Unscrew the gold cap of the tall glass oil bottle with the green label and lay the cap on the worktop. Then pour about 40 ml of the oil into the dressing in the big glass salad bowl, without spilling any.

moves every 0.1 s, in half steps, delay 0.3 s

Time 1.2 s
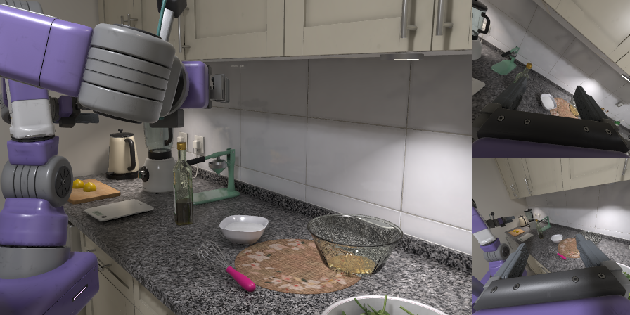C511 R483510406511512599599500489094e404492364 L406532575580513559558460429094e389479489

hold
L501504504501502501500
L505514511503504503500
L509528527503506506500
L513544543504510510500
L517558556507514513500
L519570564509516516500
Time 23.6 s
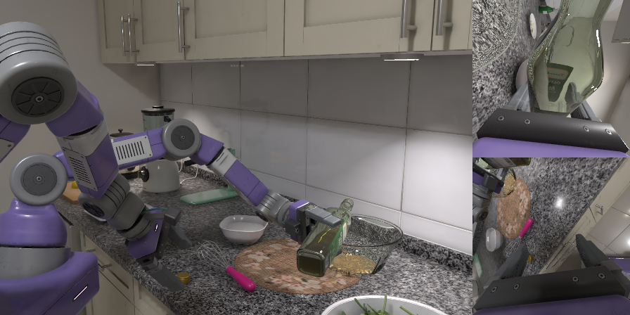C511 R472600465553577537493547412094e436503391 L556595489559508419492402484066e463544524

L497468497483500508500
L500468500483500508500
L501470501486500508500
L500476500488500508500
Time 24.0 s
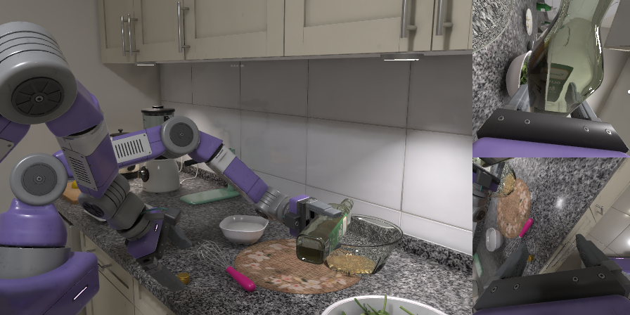C511 R472600465553577537493547412094e436503391 L555589488558502419498400497066e463542525

L499484499493500504500
hold
hold
hold
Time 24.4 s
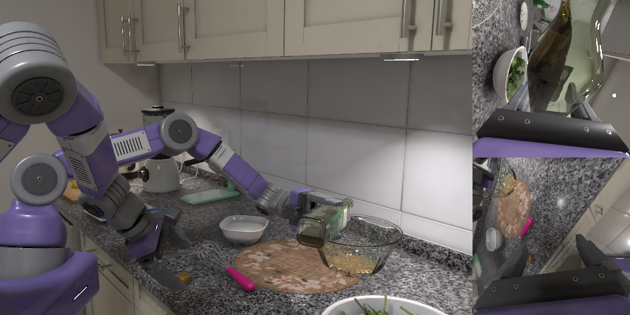C511 R472600465553577537493547412094e436503391 L556584488559497419504400507066e462541525

hold
hold
hold
hold
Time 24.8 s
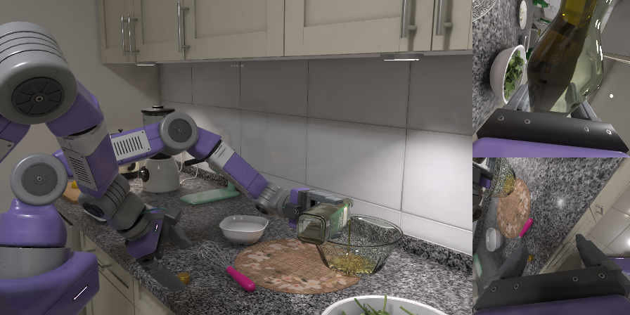C511 R472600465553577537493547412094e436503391 L556584488559496419504400507066e462541525

L499498501
hold
hold
hold
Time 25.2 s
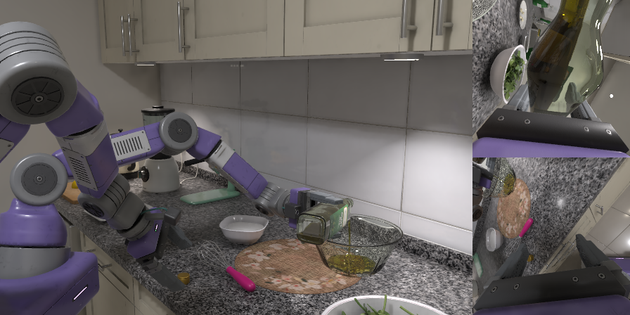C511 R472600465553577537493547412094e436503391 L556584488559496419504400507066e462541525

hold
hold
hold
L500500500501500499500
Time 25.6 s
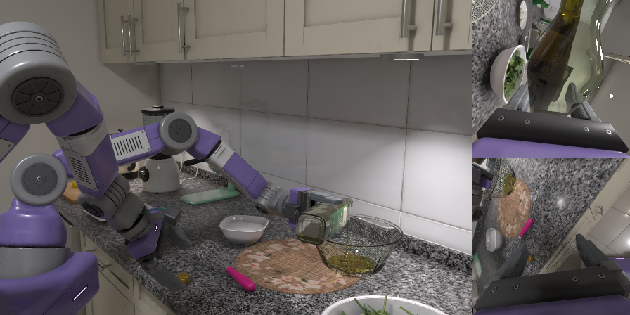C511 R472600465553577537493547412094e436503391 L555584488559497419504400507066e462541526

L499512499509500495500
L499528499516500491500
L500538500522500488500
L501540501523500487500
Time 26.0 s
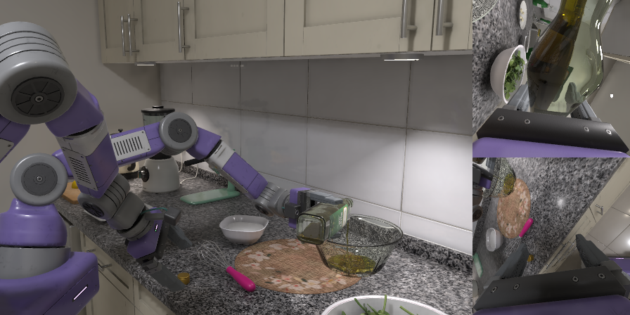C511 R472600465553577537493547412094e436503391 L556584488559497419503400506066e462541525

L501534501522500488500
L500528503517500492500
L500514503509500495500
hold
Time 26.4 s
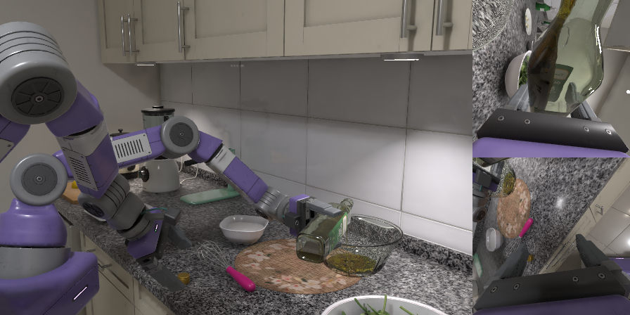C511 R472600465553577537493547412094e436503391 L556592489559505419494401490066e463544525

L500498500
hold
hold
hold
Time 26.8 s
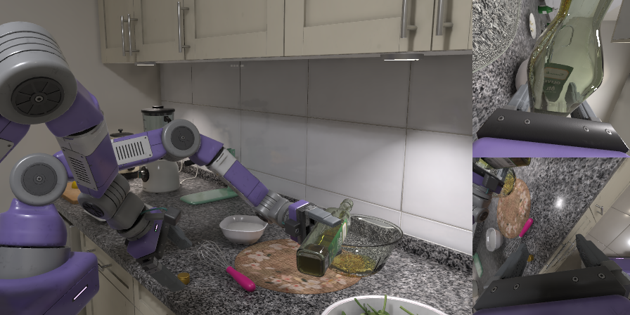C511 R472600465553577537493547412094e436502391 L556596489559507419491402484066e463545525

hold
hold
hold
hold
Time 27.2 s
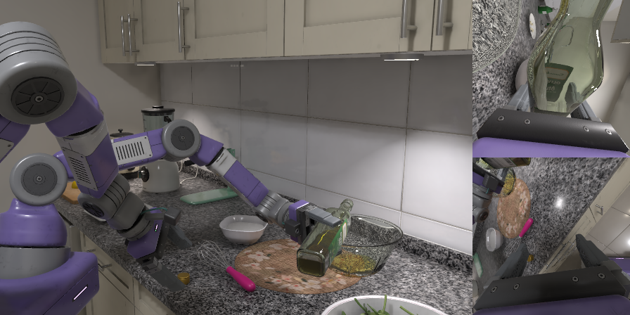C511 R472600465553577537493547412094e436503391 L556596489559507419491402484066e463545525

hold
hold
hold
hold
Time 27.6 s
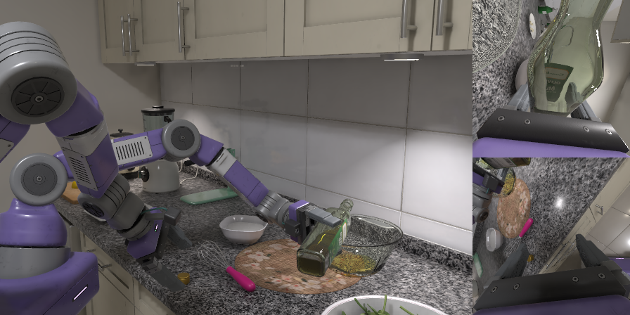C511 R472600465553577537493547412094e436503391 L556596489559507419491402484066e463545525

hold
hold
hold
hold
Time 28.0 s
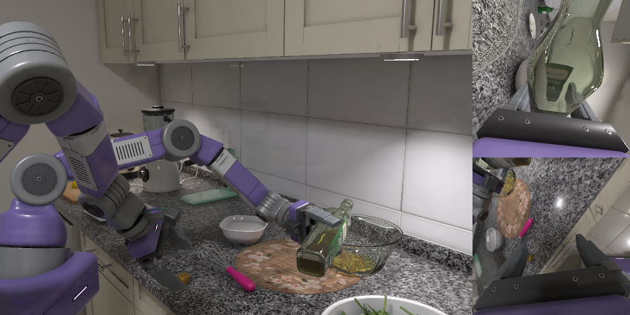C511 R472600465553577537493547412094e436503391 L556596489559507419491402484066e463545525

L491496508503498500500
L484492521506496497500
L471488539511492495500
L459486555517490492500
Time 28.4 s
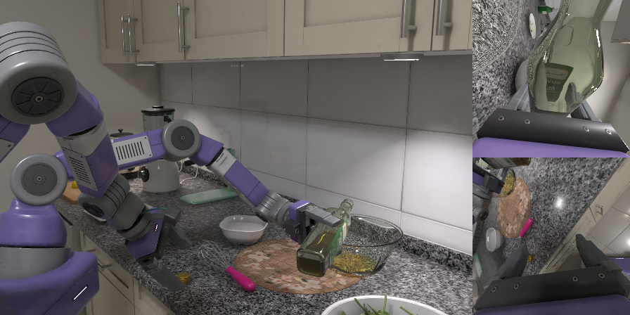C511 R472600465553577537493547412094e436503391 L556596489559508419491402484066e463544525

L448484573523486489500e458432526
L442480585526484489500
L439480590526484489500
L441482592526486489500
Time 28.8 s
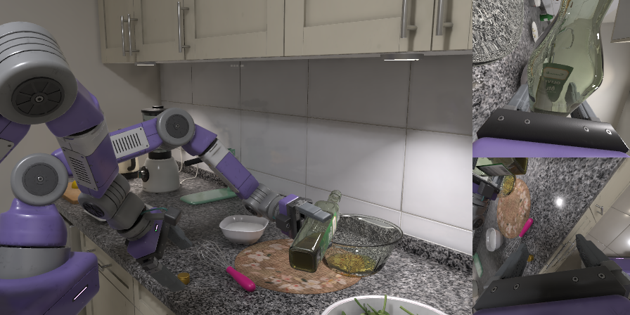C511 R472600465553577537493547412094e436502390 L549594498565513425488405473066e456533530

L442488593527486491500
L445490593526484492500
L445492593526484492500
L445494593524486494500
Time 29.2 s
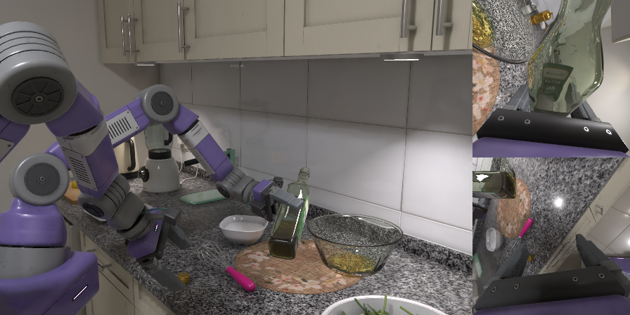C511 R472600465553577537493547412094e436503390 L536590518574522437485413453066e445520535

L445496596524486494500
L443496597524486494500
L442494599526486495500
L443492597524486496500
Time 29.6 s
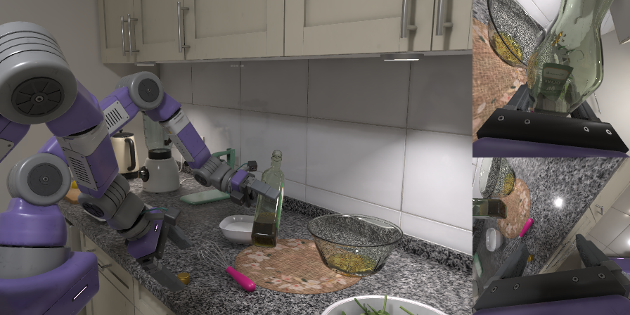C511 R472600465553577537493547412094e436502391 L524589538582529451487425435066e436514538

L442492596523486498500
L443490594523486498500
L442490596524486499500
L442490596524488499500
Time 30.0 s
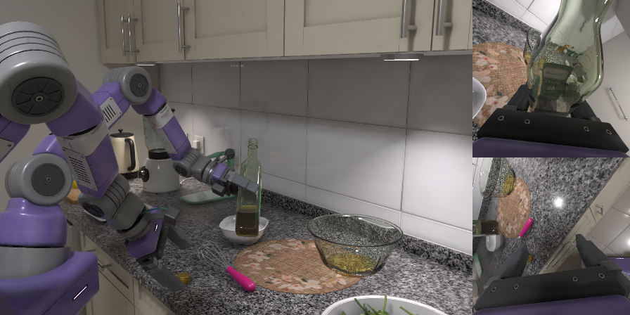C511 R472600465553577537493547412094e436502391 L512588558587534465492439421066e429511541

L440490597523488501500
L440490597521486499500
L439492596521486499500
L436496596523488501500
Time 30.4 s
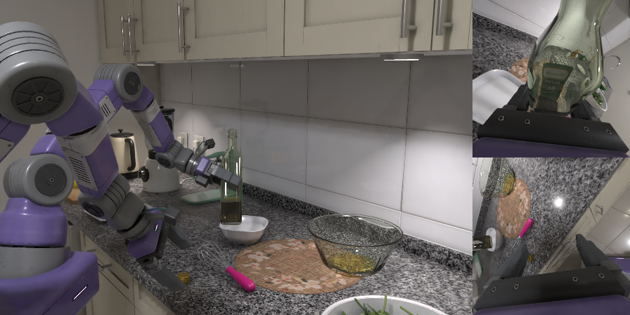C511 R472600465553577537493547412094e436502391 L499587579590539480500454411066e423510543

L436500593521488502500
L436502590521488502500
L435502591521488502500
L435504591521488502500
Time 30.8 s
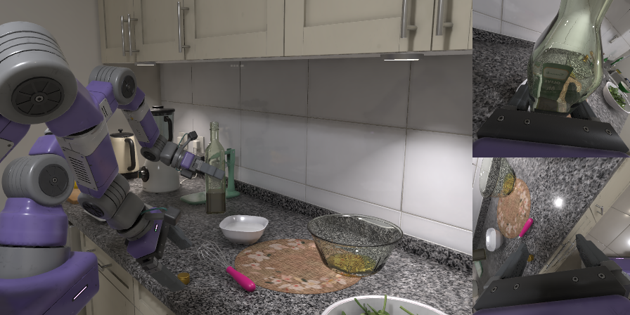C511 R472600465553577537493547412094e436502391 L486586599591541495509470405066e419513547

L435502591521486505500
L435504589520488503500
L441512577518490502500
L449526565516490502500
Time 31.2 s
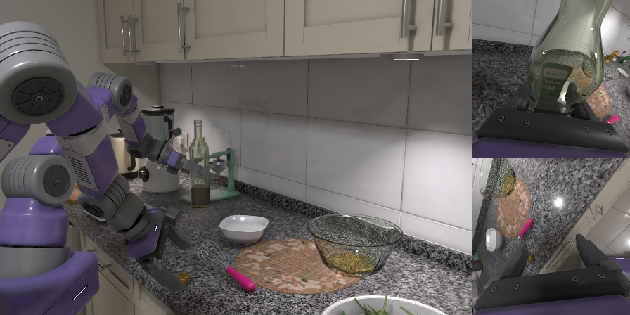C511 R472600465553577537493547412094e436502390 L472587619590542510518485403066e416519553

R500500500 L466546546510492502500
L481562526507496502500
L493570510
L497564503e507548516
